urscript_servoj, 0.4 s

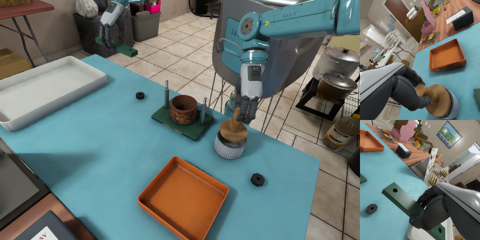R joints 120 63 -110 109 78 -51 32, 556 -274 207, 0 0 -100, 94 34 0, 29, tips 16 24 124, 21 68 125, 4 69 125. L joints 125 38 -122 138 73 -98 152, 408 229 163, 0 0 -100, -58 -82 0, 26, tips 15 -24 124, 22 -65 125, 4 -66 126. Torso joints 230. Base. Camera 806 447 517, -46 -56 -69, -80 59 6
servoj([2.0902, 1.1020, -1.9257, 1.9090, 1.3587, -0.8896, 0.5579]) # right
rq_move(178) # right
set_thumb([0.016, 0.024, 0.124]) # right
set_index([0.021, 0.068, 0.125]) # right
set_middle([0.004, 0.069, 0.125]) # right
servoj([2.1796, 0.6622, -2.1283, 2.4075, 1.2667, -1.7075, 2.6539]) # left
rq_move(185) # left
set_thumb([0.015, -0.024, 0.124]) # left
set_index([0.022, -0.065, 0.125]) # left
set_middle([0.004, -0.066, 0.126]) # left
set_torso([0.230])
set_base([0.000, 0.000, 0.0000])

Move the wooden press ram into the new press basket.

servoj([2.0913, 1.1014, -1.9251, 1.9089, 1.3597, -0.8911, 0.5577]) # right
rq_move(218) # right
set_thumb([0.018, 0.043, 0.119]) # right
set_index([0.021, 0.055, 0.121]) # right
set_middle([0.004, 0.063, 0.123]) # right
servoj([2.1465, 0.6742, -2.1194, 2.4073, 1.2391, -1.7182, 2.6562]) # left
rq_move(223) # left
set_thumb([0.017, -0.044, 0.119]) # left
set_index([0.021, -0.052, 0.121]) # left
set_middle([0.005, -0.059, 0.123]) # left
set_base([0.000, 0.000, 0.0001])
